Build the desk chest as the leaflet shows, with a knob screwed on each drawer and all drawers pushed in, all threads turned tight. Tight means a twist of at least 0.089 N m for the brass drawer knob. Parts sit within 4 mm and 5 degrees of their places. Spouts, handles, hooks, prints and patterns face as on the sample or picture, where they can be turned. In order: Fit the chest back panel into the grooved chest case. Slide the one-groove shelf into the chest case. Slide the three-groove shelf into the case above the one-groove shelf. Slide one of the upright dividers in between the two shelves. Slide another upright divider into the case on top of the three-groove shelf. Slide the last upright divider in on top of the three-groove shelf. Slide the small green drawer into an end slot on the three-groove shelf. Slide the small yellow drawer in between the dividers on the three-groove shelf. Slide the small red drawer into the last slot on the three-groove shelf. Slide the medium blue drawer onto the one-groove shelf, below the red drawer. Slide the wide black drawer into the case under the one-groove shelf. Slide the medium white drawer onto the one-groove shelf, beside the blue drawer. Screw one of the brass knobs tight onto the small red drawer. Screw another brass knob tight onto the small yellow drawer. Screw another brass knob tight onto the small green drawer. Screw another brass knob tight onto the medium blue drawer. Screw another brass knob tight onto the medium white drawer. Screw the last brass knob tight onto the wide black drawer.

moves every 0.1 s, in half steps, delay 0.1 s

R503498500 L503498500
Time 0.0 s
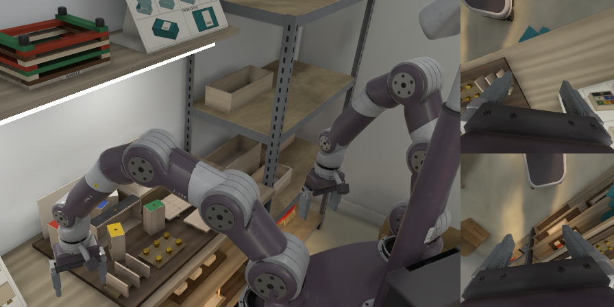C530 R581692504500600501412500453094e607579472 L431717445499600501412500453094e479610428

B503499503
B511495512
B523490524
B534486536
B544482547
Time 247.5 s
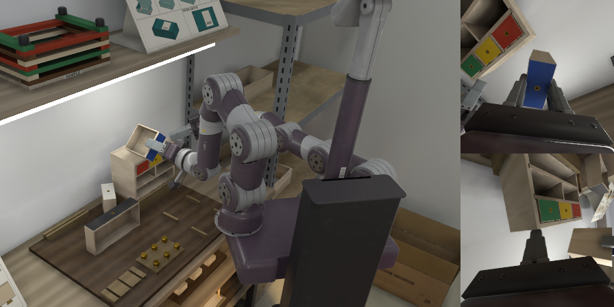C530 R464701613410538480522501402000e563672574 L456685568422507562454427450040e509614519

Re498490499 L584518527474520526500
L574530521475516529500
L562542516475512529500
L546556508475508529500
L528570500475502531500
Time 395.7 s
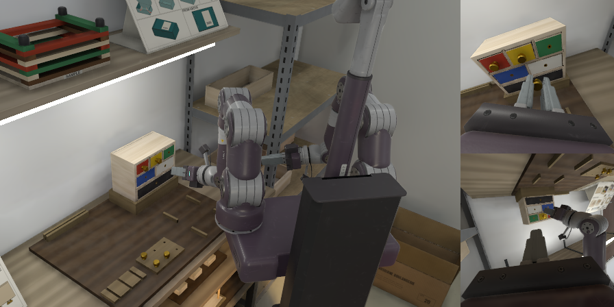C530 R547707593404526504496499400000e608627571 L472719585424529558565542564019e517632542

L500474554522492530500
L500474548521492528500
L499480534518492520500
L500488522512496513500
L501492509
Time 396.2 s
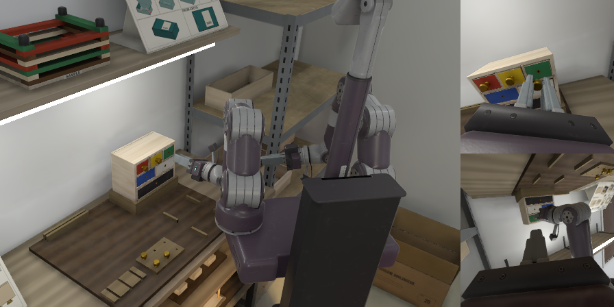C530 R548707593404526504496499400000e608626571 L472714597416501555550543575019e522645551

L502496501501500503500
hold
hold
L496498500503500497500
L490498504509500493500
L484498509518500488500
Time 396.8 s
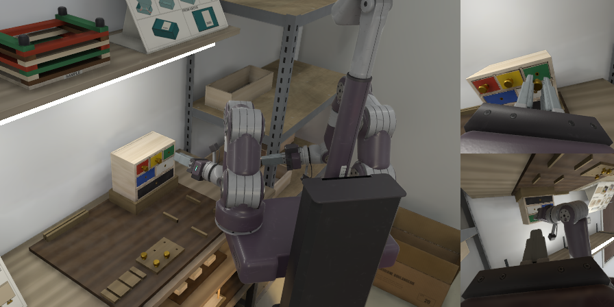C530 R548707593404526504496499400000e608627571 L472713598416499554549542576019e522646552

L478496513523498486500
L480496513521500485500
L483498510516500487500
L487498506512500492500
L490498503508500497500
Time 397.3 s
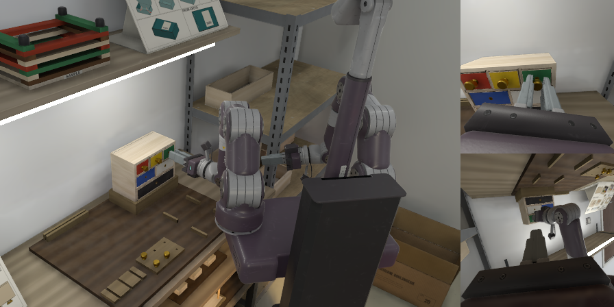C530 R547707593404526504496499400000e608627571 L467713602416500554552523582019e518646552

L492498503505500498500
L492498503503500497500
hold
hold
hold
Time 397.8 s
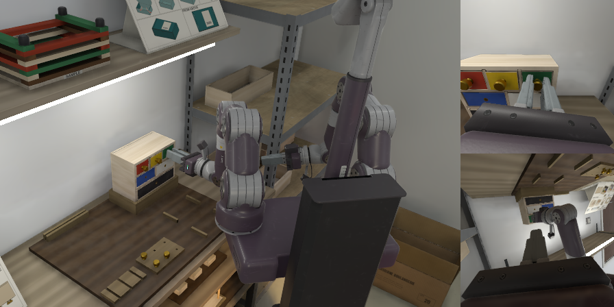C530 R548707593404526504496499400000e608627571 L465713603416499554553518583019e517647552

hold
L499500497462498524500
L499500497425498547500
L499500497407500560500
L499500497406500562500
L500500496406500562500
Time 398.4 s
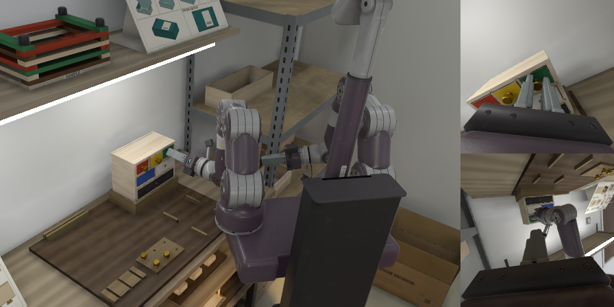C530 R548707593404526504496499400000e608627571 L465713603416500554538571560019e517646553

L500498496406500562500
L500498496405500561500
L501498498407498560500
L501498498407498560500
L501498496406500562500
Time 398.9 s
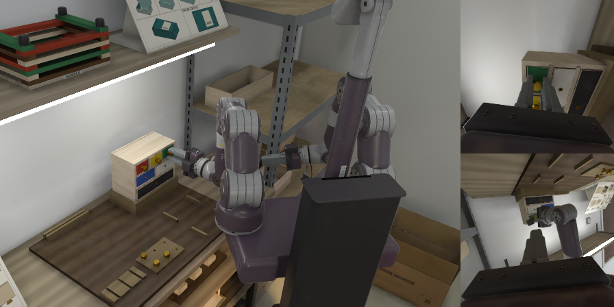C530 R547707593404526504496499400000e608627571 L465713603415500553488597481019e516646556

L501498496406500562500
L501498498406500562500
L501498498404500561500
L501498496404500561500
L501496496406500562500
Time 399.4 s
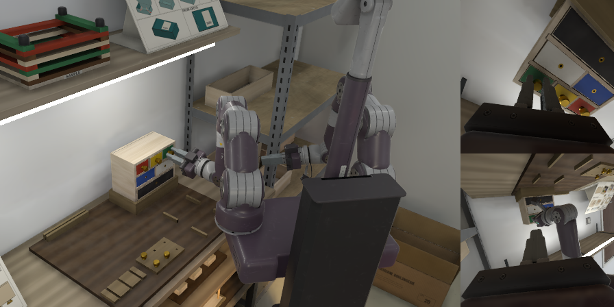C530 R547707593404526504496499400000e608627571 L465713603416500554449532420019e516645558

L501496498406500562500
L501498498406500562500
L501498498406500562500
L503498499406500562500
L503498497404500561500
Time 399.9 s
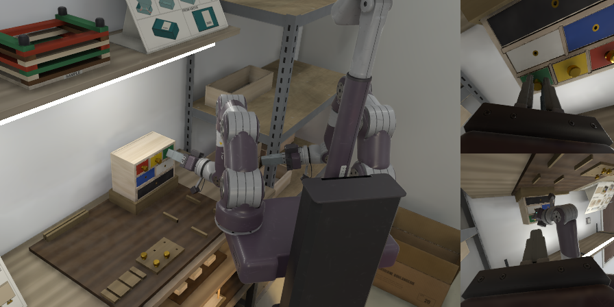C530 R547707593404526504496499400000e608627571 L465713602416499554459437434019e516645560

L503498499406500562500
L501498498404500561500
L501498498406500562500
L501498498406500562500
L501498498404500561500
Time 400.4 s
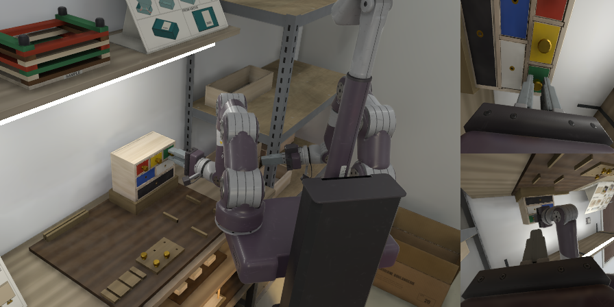C530 R547707593404526504496499400000e608627571 L465713602416499554507401510019e516645562

L503498497405500559500
L503498497405500561500
L501500496412500557500
L501500498444500538500
L499500497477500514500
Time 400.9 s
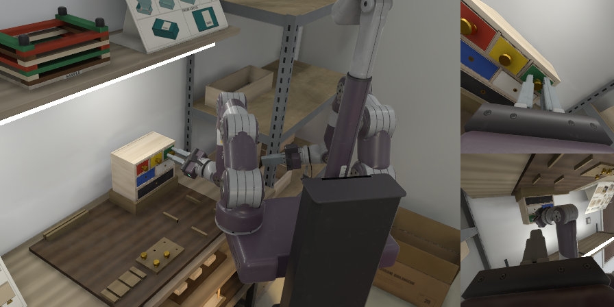C530 R548707593404526504496499400000e608627571 L466713602416499554548453574019e516645563

hold
hold
L499500497538500474511
L499500497576500451500
L501498498594500437500
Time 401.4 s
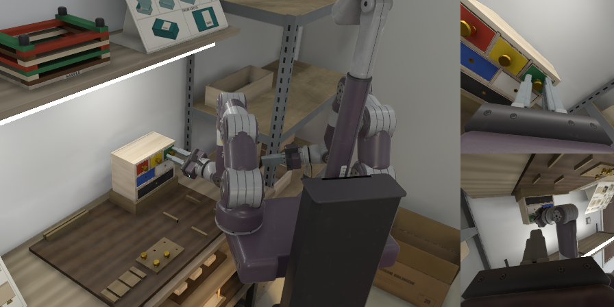C530 R548707593404526504496499400000e608627571 L466713602416499554544441568030e516645563

L501498498596500437500
L501498498596500439500
L501498498596500439500
L501498498594500438500
L501498498594500438500
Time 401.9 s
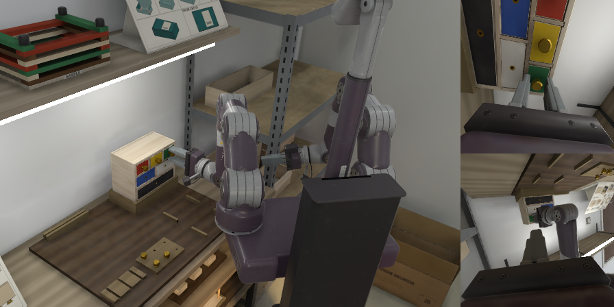C530 R547707593404526504496499400000e608627571 L466713602416499554497400493030e516645562

L501498498594500438500
L501498498596500439500
L499498497595500439500e501502498
L499498497595500439500
L501498498594500438500
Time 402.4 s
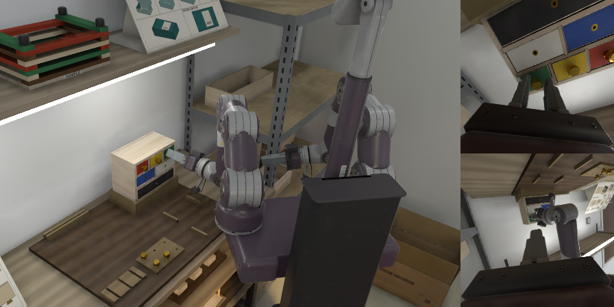C530 R547707593404526504496499400000e608626571 L465713602415499553453454424030e517645560

L501498498594502438500
L501498498595502439500
L501498498595500439500
L501498498595500439500
L501498498594500438500
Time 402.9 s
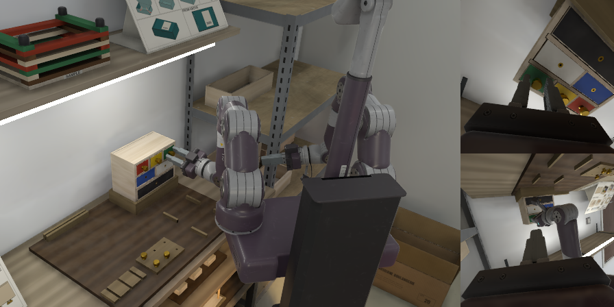C530 R547707593404526504496499400000e608626571 L465713602416499554454551428030e517645558

L501498498594500438500
L501498498594500438500
L501498498595500439500
L501498498595500439500
L501498498595500439500
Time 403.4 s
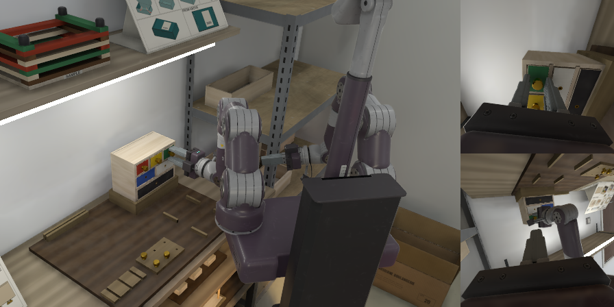C530 R547707593404526504496499400000e608626571 L465713602416499553498600499030e517646555

L501498498595500439500
L499498497595500439500e500504496
L499498497595500439500
L501498498593500440500
L501498498582500447487
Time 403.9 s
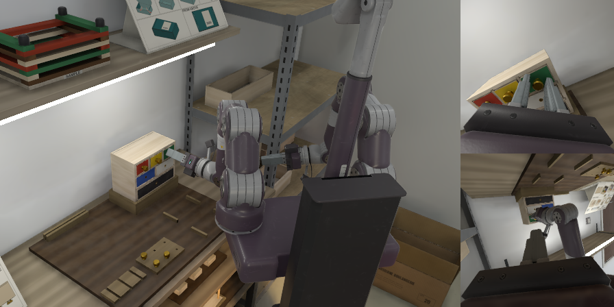C530 R547707593404526504496499400000e608626571 L465713602416499554545554571030e517646553

L501498498518500488500
L501498498451500532500
L501498498412500557500
L501498498406500562500
L501498498405500561500
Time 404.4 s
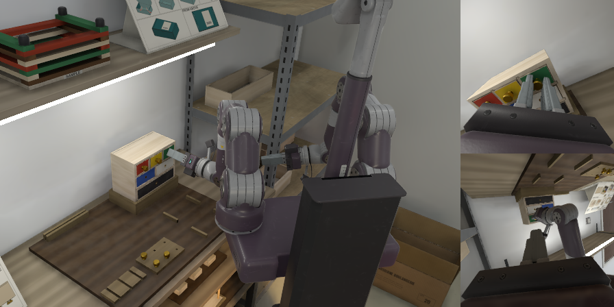C530 R547707593404526504496499400000e608626571 L465713602416499554538571560019e517646553

L501498498405500561500
L501498496405500561500
L500498496405500561500
L499498497406500562500
L499498497406500562500
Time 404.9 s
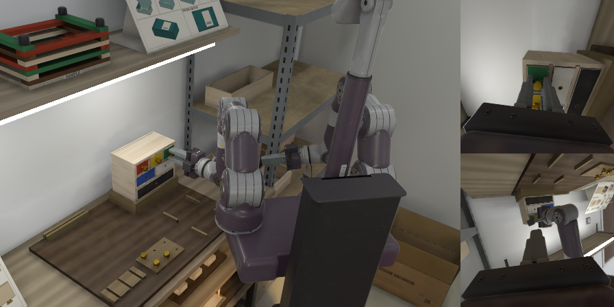C530 R548707593404526504496499400000e608626571 L465713602416500554488597481019e517645556

L501498498405500561500
L501498498405500561500
L501498498405500561500
L501498498406500562500
L501498498406500562500
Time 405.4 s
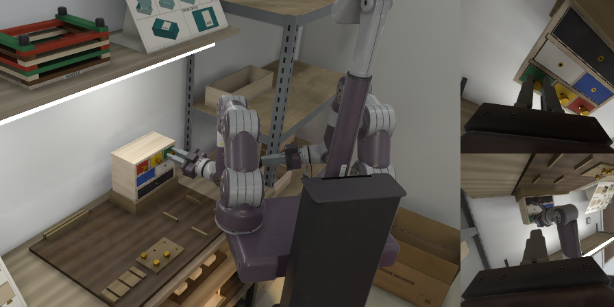C530 R547707593404526504496499400000e608626571 L465713602416500554449532420019e517645558

L501498498406500562500
L501498498406500562500
L501498498404500561500
L501498498406500562500
L501498498406500562500
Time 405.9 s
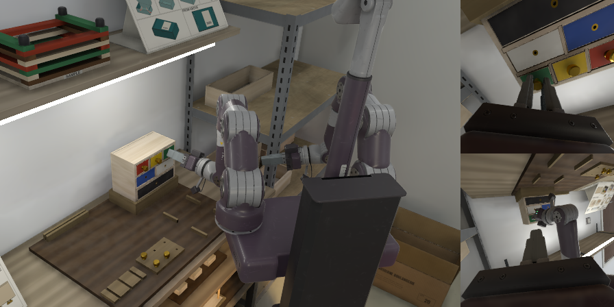C530 R547707593404526504496499400000e608626571 L465713602416500554458437434019e516645560

L499498497406500562500
L499498497406500562500
L501498496406500562500
L501498496405500561500
L501498498405500561500
